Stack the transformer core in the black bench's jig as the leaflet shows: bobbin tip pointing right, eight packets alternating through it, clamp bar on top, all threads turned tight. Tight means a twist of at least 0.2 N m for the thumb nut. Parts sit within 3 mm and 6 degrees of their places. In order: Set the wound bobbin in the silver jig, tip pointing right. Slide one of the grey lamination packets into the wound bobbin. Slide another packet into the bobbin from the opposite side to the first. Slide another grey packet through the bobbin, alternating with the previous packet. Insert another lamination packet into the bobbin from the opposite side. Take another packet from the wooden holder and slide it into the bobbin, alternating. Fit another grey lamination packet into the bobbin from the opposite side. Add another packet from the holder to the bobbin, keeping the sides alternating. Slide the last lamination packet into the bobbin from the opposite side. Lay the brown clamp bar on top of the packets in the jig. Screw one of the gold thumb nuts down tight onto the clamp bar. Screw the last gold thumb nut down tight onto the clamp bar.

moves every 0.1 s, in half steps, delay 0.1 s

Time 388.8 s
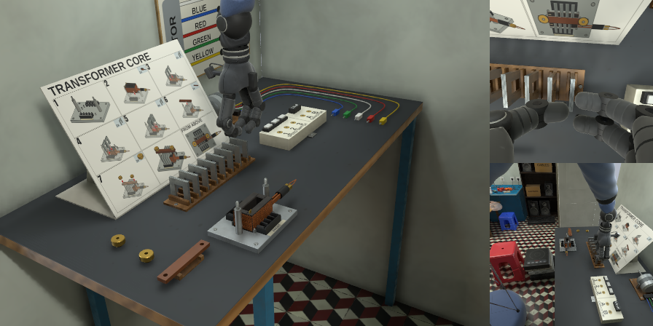C527 R491623527500600500554500584006t500486659i515513660m485513660e577471552

R501496496
hold
R502498498
hold
hold
R500506502
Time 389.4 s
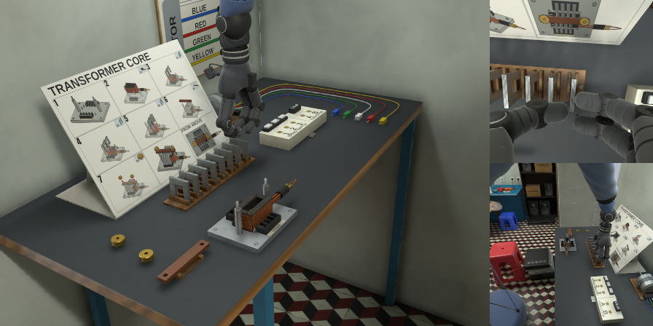C527 R491623527500600500554500584006t500486659i515513660m485513660e576471552

R497514504
R497518506
R499516504
R502512500
R502506498
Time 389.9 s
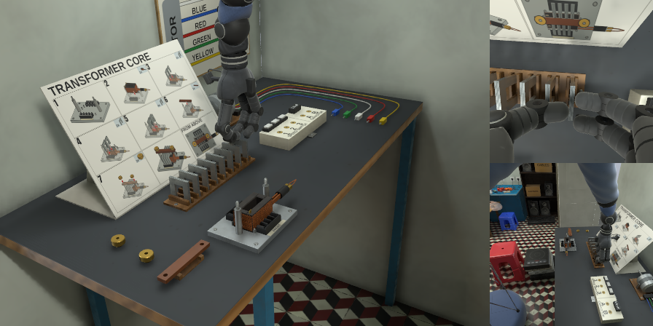C527 R490627528501600500554500584006t500486659i515513660m485513660e574474553

R502502498
hold
hold
hold
Rt500505500i500495500m500495500
hold
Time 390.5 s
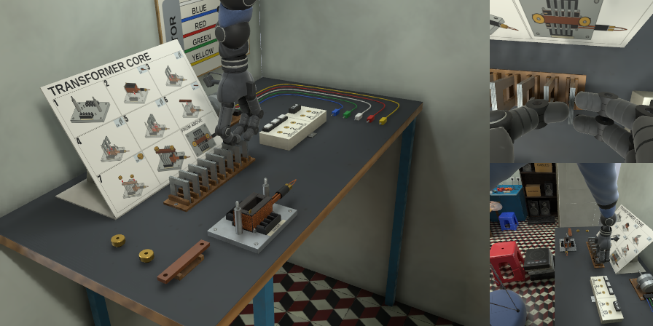C527 R490628528500600500554500584006t500486658i515513660m485513660e574475553

Ri500495500m500495500
Rt500500499i500499500m500500499
Rt500502497i500498498m500498498
hold
R502496498t500503499i500498499
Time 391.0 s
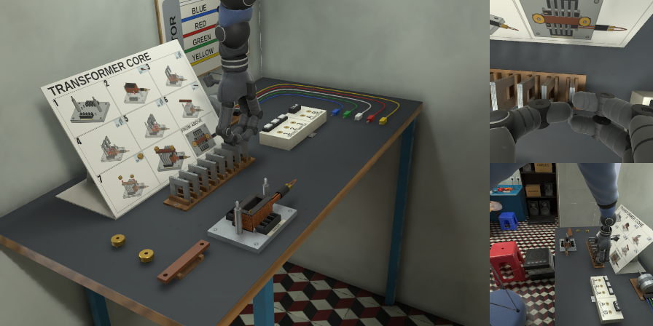C527 R490628528500600500554500584000t500488658i515510660m485510659e574475553

R502492498t500504498
R504480499i500497499m500498499
R504464499t500505497m500497499
R503442496
R501420490
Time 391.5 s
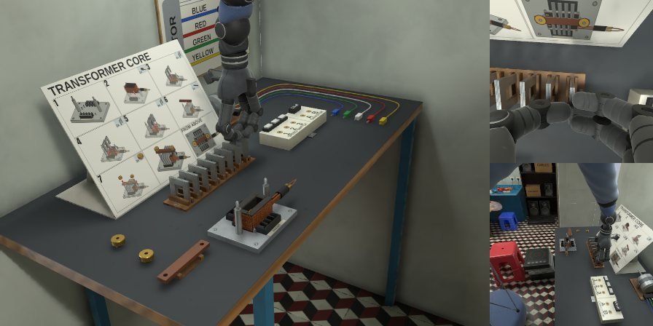C527 R490624528500600500554500584000t500489658i515510660m485510660e577471551

R504414470t500506496i500495497m500495498
R508424443
R512448417e495478481
R513474399e478494485
R516492391e467506489
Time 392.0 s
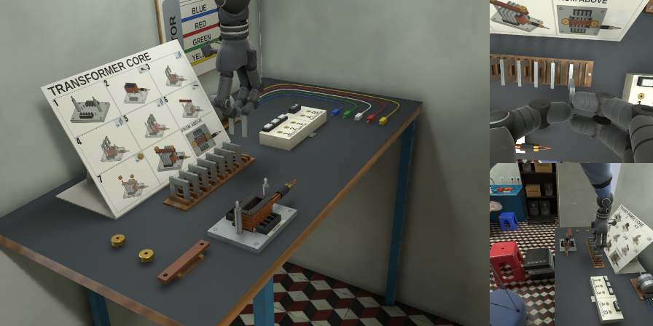C527 R491607517500600501554500584000t500489659i515510660m485510660e580462547

R516498391e461510490
R516496391e457510488
R518496389e454510483
R518496389e449510478
R516498391e447506474
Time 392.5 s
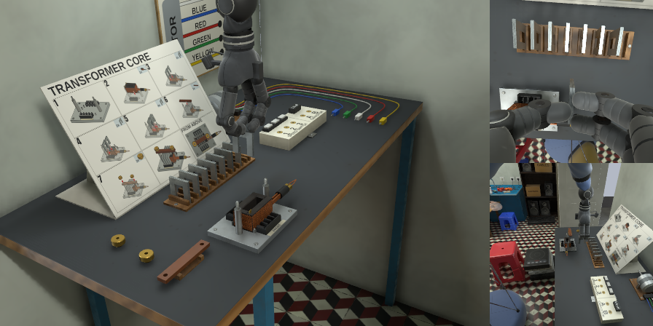C527 R495607486500600501554499584000t500489659i515510660m485510660e567462541

R516498389e442502465
R516498391e444498457
R515498397
R513504407
R510514433496500499500
